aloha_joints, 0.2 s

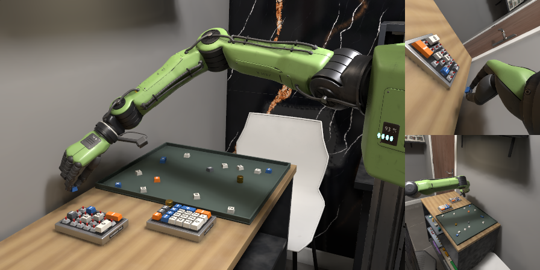R joints -38 101 78 11 70, 509 -597 71, 32 -33 -89, 90 41 17, 4, tips 16 33 124, 16 59 126, 6 44 69, -10 41 61. Torso joints 588. Base. Camera 830 326 500, -59 -75 -31, -79 62 1
[-0.659, 1.767, 1.362, 0.194, 1.216, 0.04, 0.016, 0.033, 0.124, 0.016, 0.059, 0.126, 0.006, 0.044, 0.069, -0.010, 0.041, 0.061, 0.588, 0.000, 0.000, 0.000]

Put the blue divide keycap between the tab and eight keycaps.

[-0.666, 1.790, 1.381, 0.181, 1.232, 0.00, 0.017, 0.038, 0.124, 0.017, 0.055, 0.125, 0.006, 0.044, 0.069, -0.010, 0.041, 0.061, 0.588, 0.000, 0.000, 0.000]
